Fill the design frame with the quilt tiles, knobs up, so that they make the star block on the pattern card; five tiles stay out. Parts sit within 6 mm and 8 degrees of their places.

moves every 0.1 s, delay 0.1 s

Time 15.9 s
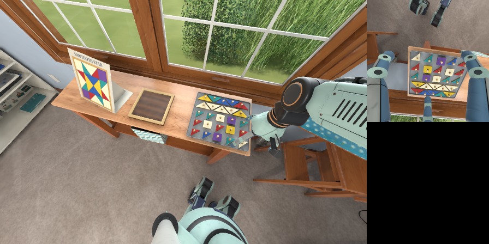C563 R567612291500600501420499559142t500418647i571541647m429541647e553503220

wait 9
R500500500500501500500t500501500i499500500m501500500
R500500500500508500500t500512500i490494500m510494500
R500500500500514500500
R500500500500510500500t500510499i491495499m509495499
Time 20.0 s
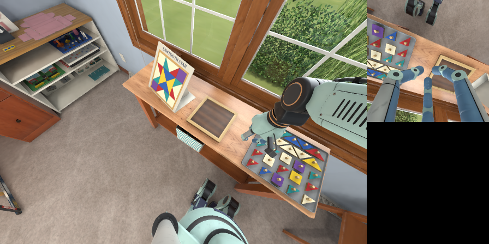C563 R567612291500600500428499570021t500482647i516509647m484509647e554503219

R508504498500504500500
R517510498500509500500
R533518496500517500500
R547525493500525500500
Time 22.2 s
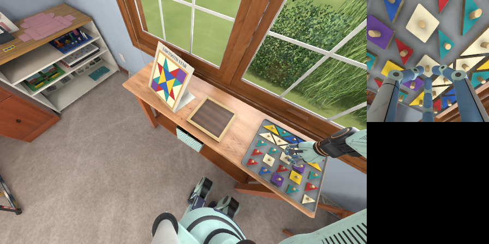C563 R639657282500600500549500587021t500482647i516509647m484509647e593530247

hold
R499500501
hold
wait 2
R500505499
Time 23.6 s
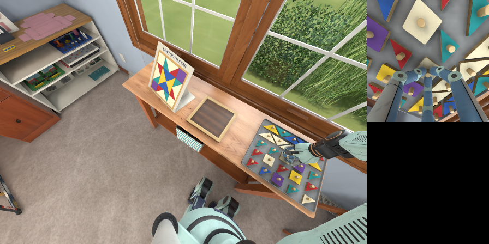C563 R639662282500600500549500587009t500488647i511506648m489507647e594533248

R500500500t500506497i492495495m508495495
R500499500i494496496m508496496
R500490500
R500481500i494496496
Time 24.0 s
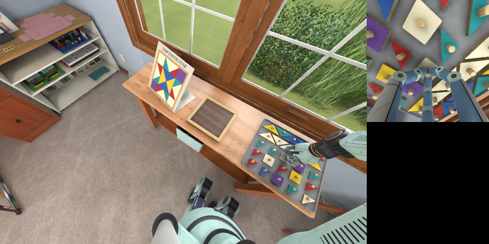C563 R638660282500600500549500587008t500488647i510506647m489506646e594532248

R498476502500501500500
R495476505500503500500i493496496
R485480515500507500500t500506497
R474487524500512500500
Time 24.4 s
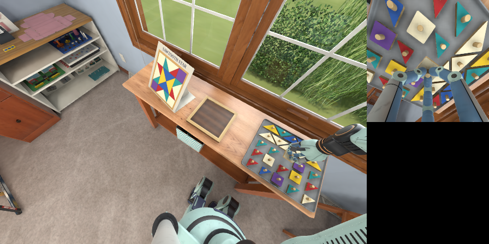C563 R635650285500600500554500584008t500488647i510506646m489506646e588526246

R465495533500517500500m508496496
R459498539500520500500i492495496
R456500542500521500500t500507497i491495495m509495495
R456500543500521500500
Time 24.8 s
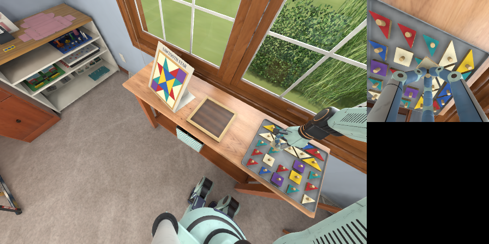C563 R618649301501600500575500566008t500488646i510506646m490506646e580526252

R455500542500521500500m509494495
R455500542501521500500i491494495
R456500542501521501500
R455501543501522501500
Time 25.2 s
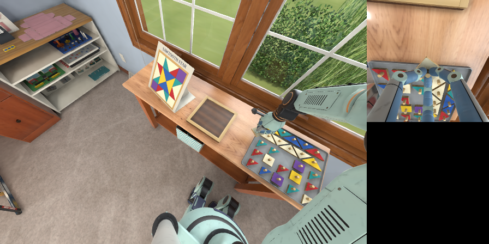C563 R598649319500600499592500539007t500488647i510506646m490506646e573529260

R455500543501522500500
R455500542501521500500
R455500542501522500500
R455501542501522500500
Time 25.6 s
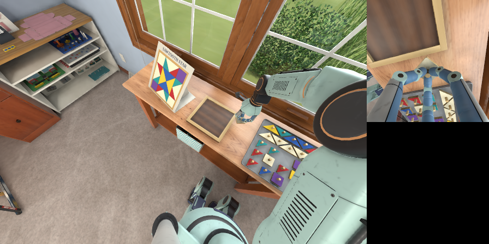C563 R577649338500600500600500506007t500488647i510506646m490506646e564535270

R456501542501521500500
R456500542501521500500
R455500542501521500500
R457501540501521500500
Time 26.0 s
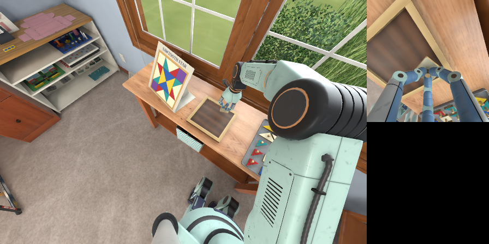C563 R558649356501600500597499474007t500488647i510506646m490506646e554546280

R462505535501518501500
R469509530501515501500
R479511520501510500500
R488513511501506500500
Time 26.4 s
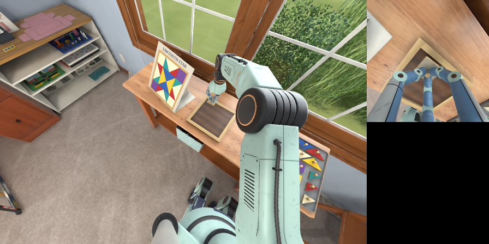C563 R544652369500600500588500453007t500488647i510506646m490506646e547560287

R495511505
R499507502
R500504500500500500500
hold
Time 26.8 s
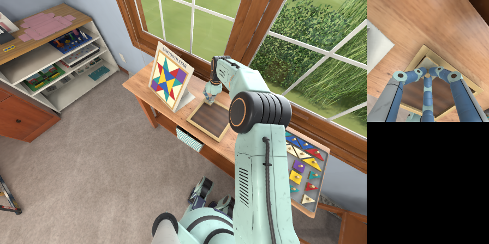C563 R542655370500600500587500451007t500488647i510506646m490506646e546563289

hold
R501500500
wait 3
R501502501500499500500
R503504501500497500500
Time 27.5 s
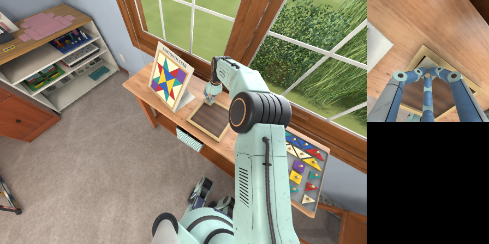C563 R542656370500600500587500451007t500488647i510506646m490506646e546563289

R503505501
R501505501500499500500
R500505501
R500505501
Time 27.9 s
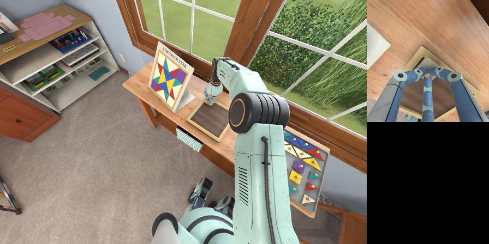C563 R543658371500600500589500454007t500488647i509506646m489506646e546565290

R500505502
R500500500t500507496i494495496m510496495
hold
Rm512495494
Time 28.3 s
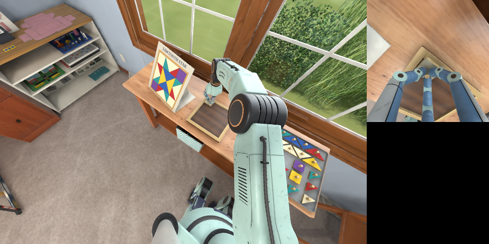C563 R543658371500600500589500454008t500488646i509505646m489506647e546565289

hold
hold
hold
R499499500i494496497m509496495
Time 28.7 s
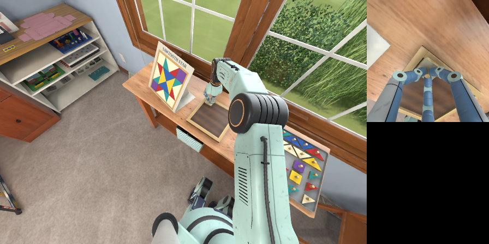C563 R543658371500600500589500454007t500488646i509505646m489506647e546565290

Rt500503499i498498499m504498498
R500499500t500499500i501500500m499500500
Rt500497500i502502500m497501500
Rt500495500i504503500m496502500
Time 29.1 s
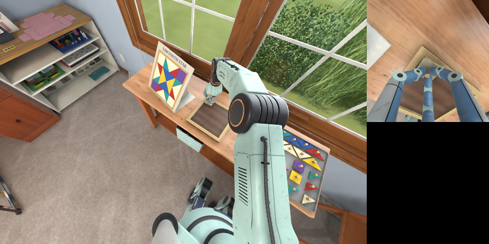C563 R543658371500600500589500454011t500486647i511506646m488507647e546565289

Rm496502500
hold
Ri502501500
Rt500499500i502501500
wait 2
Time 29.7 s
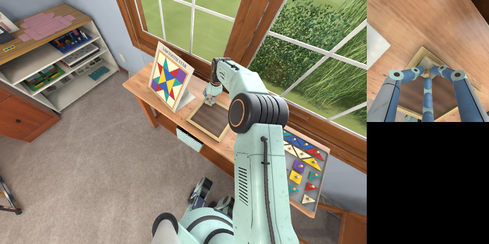C563 R543658371500600500589500454021t500482647i515509646m484509647e546565289

hold
R502503505495499496500
R503506510491499492500t500505500i497498501m505497500
R501506507493499494500i497498501
R501506502497500497500t500504500i499498501m501499499
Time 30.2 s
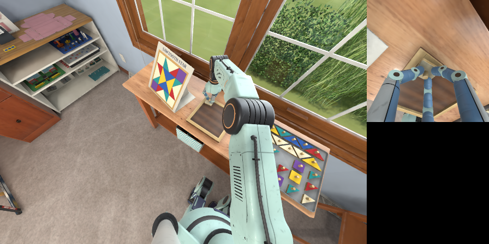C563 R544658373507600492589491455016t500486646i511508645m483510648e543579293

Rt500503501i498497501
Rt500503501
R501506500t500502501i498498501
Rt500503501i498497501
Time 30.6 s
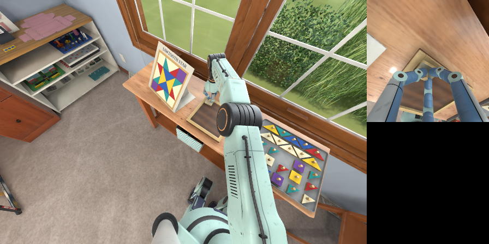C563 R544658373508599492589489455010t500492646i508506646m483511648e542581294

Rt500503501i498497501
Rt500503501i498497501
Rt500500499i499498499m504497498
Rt500503497i496496496m508494496
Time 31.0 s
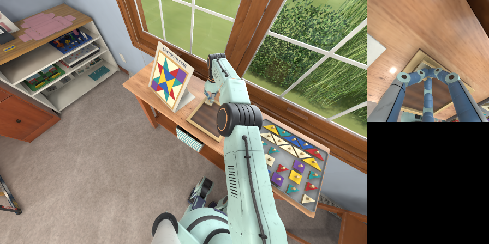C563 R544658374508599492589489455007t500494647i506505647m482511648e542581294

Rt500506496i492494494m512492494
hold
hold
hold
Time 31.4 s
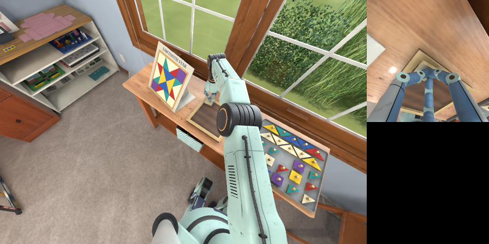C563 R544658373508599491589489455002t500495645i504505645m490510645e542581294

R500502500
R500500500
R500497499500500501500
R499494499502500502500
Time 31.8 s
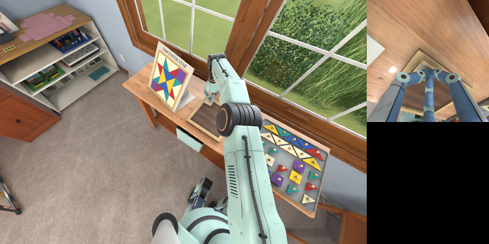C563 R544658373508599491589489455000t500495645i505505645m492507644e543580293

R499494497504501503500t500503499i496495497m500498500
R499497494506501505500t500502501i499497501m498500503
R499499495505501505500t500502501m499500503
R500499497m500499502
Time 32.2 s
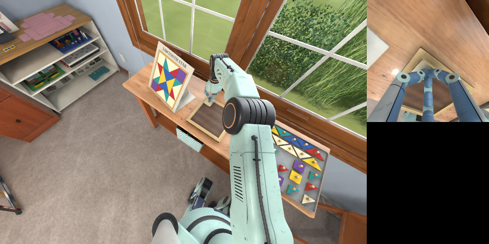C563 R544656371502600498589497454001t500494647i506505647m490506645e546567290

Rm503498500
Rm504497500
R500499500t500491499i507502499m497501500
R500495500t500488499i510504499m492504499
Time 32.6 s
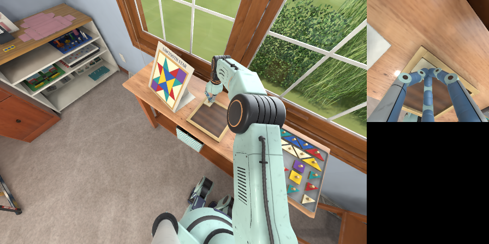C563 R544656371501600498588498453001t500493648i506505648m491505647e546566290

R500491499m491505499
R502489497500501500500m495503500
R506489492500503500500
R514492480500507500500
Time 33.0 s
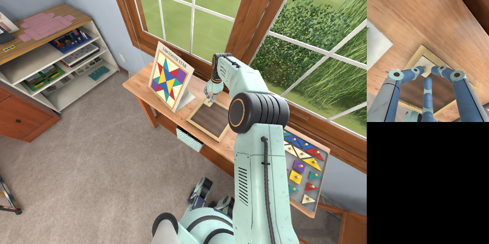C563 R544652370501600498588498452021t500482647i515509647m484509646e547561288

R523494466500511500500
R531497455500515500500
R536499449500517500500
R537499447500518500500
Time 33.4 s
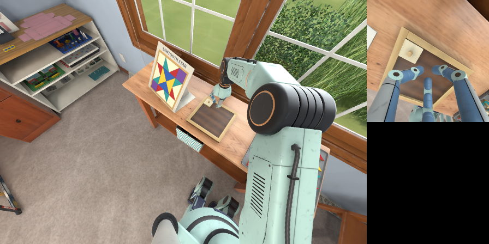C563 R556650354501600499577499437021t500482647i516509647m484509646e555543278

R536499446500518500500
R537499445499518500500
R537500446499518499500
R538500446499518499500
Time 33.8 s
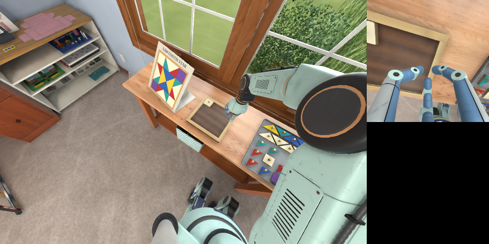C563 R572650331500600499557499418021t500482647i516509647m484509646e563529265

R538500446500518500500
R538500445500518500500
R537500446499518500500
R537499446499518500500
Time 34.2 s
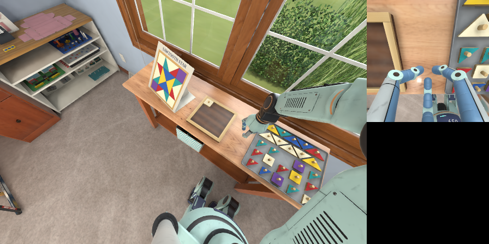C563 R589650307500600500532500405021t500482647i516509647m484509646e570521253

R537499446499518500500
R537500446500518499500
R537500447499518499500
R538500446499518500500
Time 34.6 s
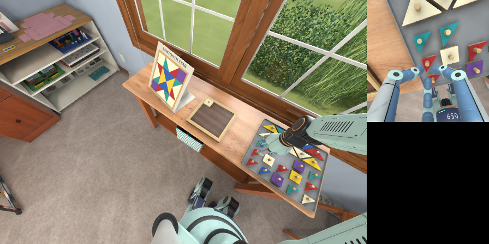C563 R606650283500600500505500400021t500482647i516509647m484509646e575517242

R538500447500518500500
R537500446499518500500
R535502449499517500500
R531506456499514499500
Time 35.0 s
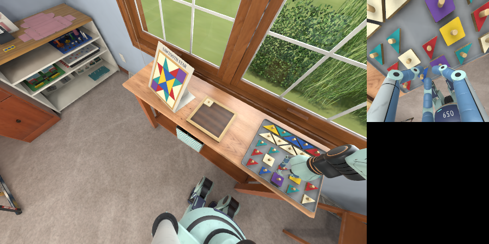C563 R622650260500600501477501403021t500482647i516509647m484509646e582516234

R525509465499511499500
R517512478499508500500
R509513488499505500500
R504510495
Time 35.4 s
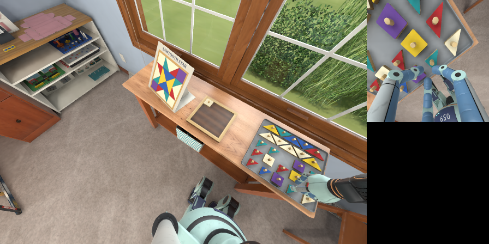C563 R632654246499600500462500407021t500482647i516509647m484509646e589519231

R501507499
hold
R500501501
hold
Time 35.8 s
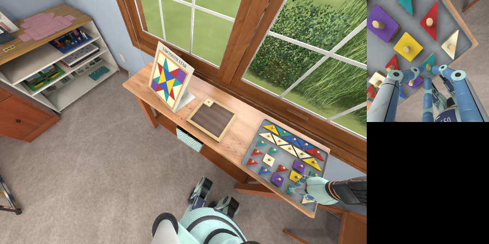C563 R632657246500600500462500408021t500482647i516509647m484509646e590520232

hold
R501503499
R502507499
R502508500
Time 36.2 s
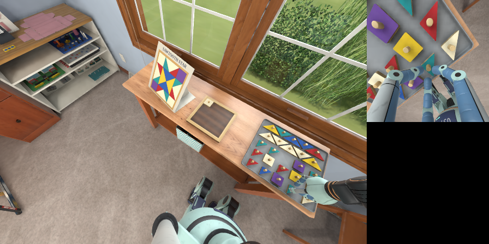C563 R633658246500600500462500408021t500482647i516509647m484509646e591521232

R501508500i499499500
R500507500t500504498i495497497m504498498
R500506500t500505500i495497500m504498500
R500504500
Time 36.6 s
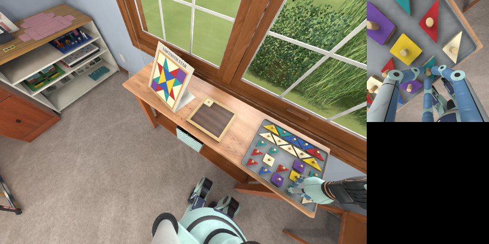C563 R633661246500600500462500408015t500485646i512507646m486508646e593523233

R500503500t500503501i498499501m502499501
Rt500504500i496498500m503498500
Rt500505500i495497500m504498500
Rt500501499i499499499m501499499
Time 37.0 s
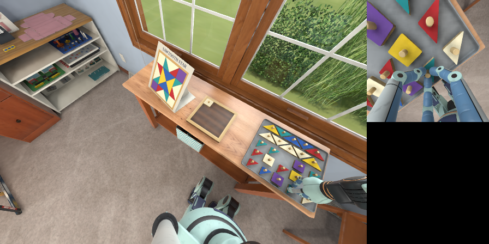C563 R633662246500600500462500408009t500488647i510506648m488507647e594523233

Rt500503498i495497497m505497497
R500499500t500507496i491495494m509495495
R500490500i490494494m509495495
R499481500m509495495
R498476502500499500500i491495495
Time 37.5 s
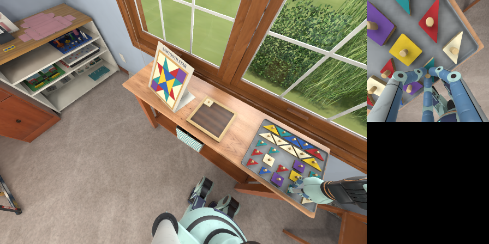C563 R633659246500600500462500408008t500489646i509505646m489507646e591521232

R496475506500497500500
R489480517500494500500
R480487529500489500500
R472494539500485500500
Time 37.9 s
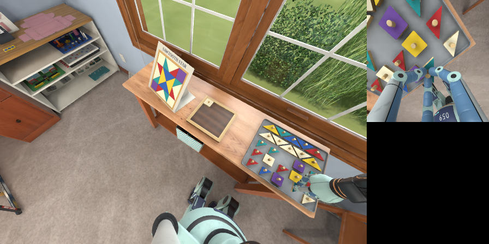C563 R629650251500600500468500405008t500489646i509505646m489507646e583516232

R467498546500482501500
R465500549500481501500
R464500550500481500500
R464500550501481500500
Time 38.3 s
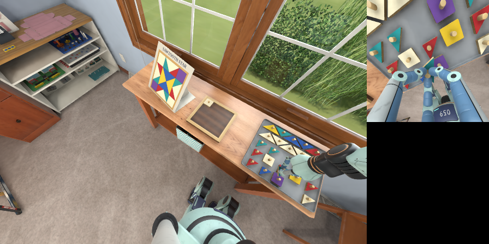C563 R615649271501600499495499400008t500489646i509505646m489507646e576516239

R464501551501480501500
R465501550501480501500
R464501550501481501500
R464500550501481501500
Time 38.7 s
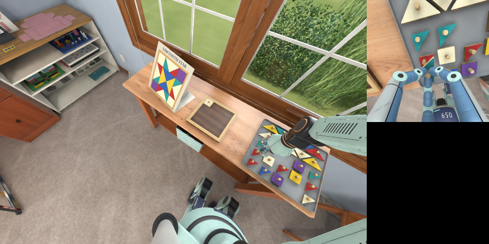C563 R598649292501600500525499403008t500489646i509505646m489507646e571518248

R464500550500481501500
R464501551500480501500
R464501551501480501500
R465501550501481501500
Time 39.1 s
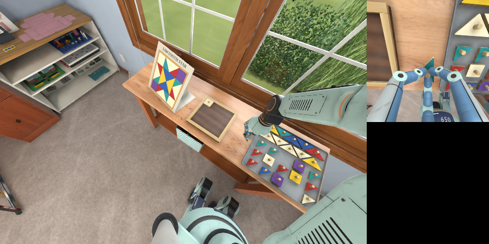C563 R582649314500600499552499415008t500489646i509505646m489507646e565524259

R464500550501481500500
R464500550501481500500
R464501550501481501500
R465501549501481501500
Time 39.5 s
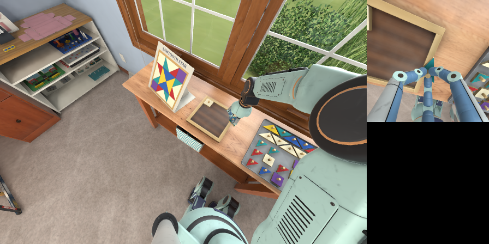C563 R566648336501600499575499433008t500489646i509505646m489507646e558534270

R466502547501481500500
R470505542501483500500m508494496
R476510534500487500500
R484514523500491501500
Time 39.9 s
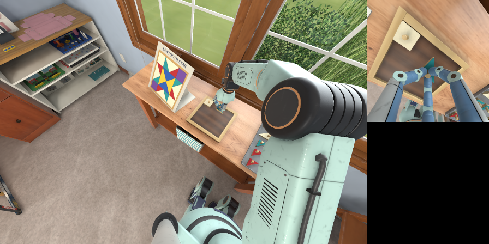C563 R552650355501600499590499456008t500489646i509505646m489506646e551547281

R490515513501495501500
R496512506501498500500
R499508502
R501504500501500500500
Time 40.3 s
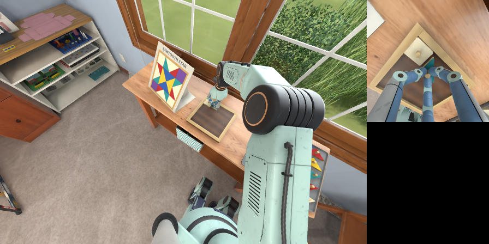C563 R548656361500600499593500462008t500489646i509505646m489506646e550553284

hold
hold
R500500500
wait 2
R500500500500501500500
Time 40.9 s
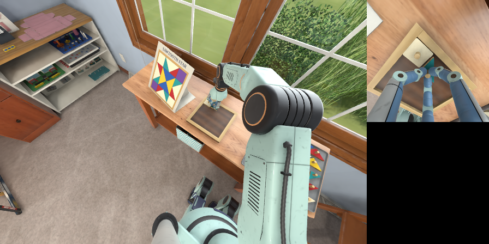C563 R548656361500600500592500462008t500489646i509505646m489506646e550553284

R501501501500502500500
R501503501500502500500
R500504501
R499505501
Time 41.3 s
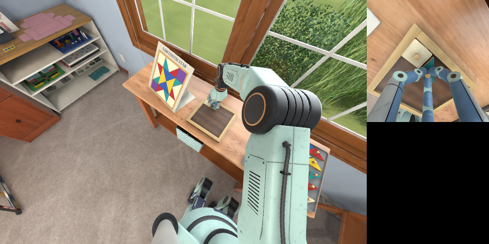C563 R548657361500600500592500460008t500489646i509505646m489506646e550554285

R499505501
R499504501
R499503501
R500503501t500504499i495498498m504497498
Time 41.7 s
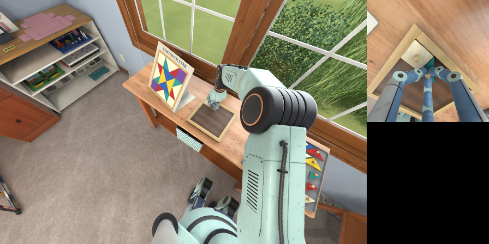C563 R548659361500600500592500460008t500489646i509505646m489506646e550555285

Rt500499500i499500500m501500500
Rt500498500i502501500m498501500
R500502500t500496500i504502500m497502500
Rt500494500i506504500m495503500
Rt500493500i505503500m495503500
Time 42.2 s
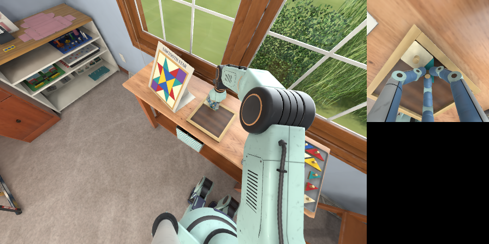C563 R548660362500600500592500460013t500486646i512507646m486508646e550556286

Rt500494500i505503500m495503500
R500497500t500495500
R500489500t500497501
R501483499t500500501i500500501m501499500
